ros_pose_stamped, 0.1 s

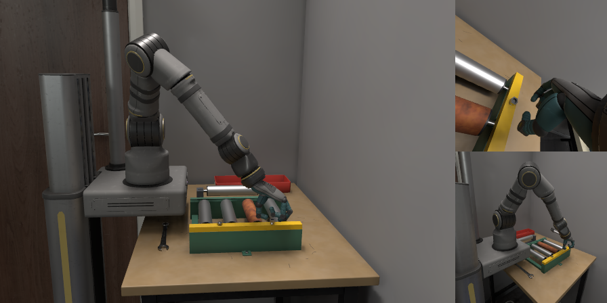R 403 -221 91, -1 1 -100, 94 -34 -2, 14, tips 14 21 90, 14 58 91, 6 36 62. Base. Camera 207 -1098 465, 9 97 -21, 100 -9 1
pose: {position: {x: 0.4031, y: -0.2207, z: 0.0909}, orientation: {x: -0.817, y: -0.576, z: 0.002, w: 0.008}}
gripper: {position: 0.0139}
thumb: {thumb_x: 0.0142, thumb_y: 0.0206, thumb_z: 0.0902}
index: {index_x: 0.0143, index_y: 0.0579, index_z: 0.0913}
middle: {middle_x: 0.0055, middle_y: 0.0362, middle_z: 0.0620}
base: {forward: 0.0000, left: 0.0000, turn_left: 0.000}

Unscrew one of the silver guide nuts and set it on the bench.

pose: {position: {x: 0.4041, y: -0.2129, z: 0.0949}, orientation: {x: -0.946, y: -0.325, z: 0.000, w: -0.001}}
gripper: {position: 0.0137}
thumb: {thumb_x: 0.0138, thumb_y: 0.0203, thumb_z: 0.0900}
index: {index_x: 0.0145, index_y: 0.0579, index_z: 0.0912}
middle: {middle_x: 0.0055, middle_y: 0.0363, middle_z: 0.0627}
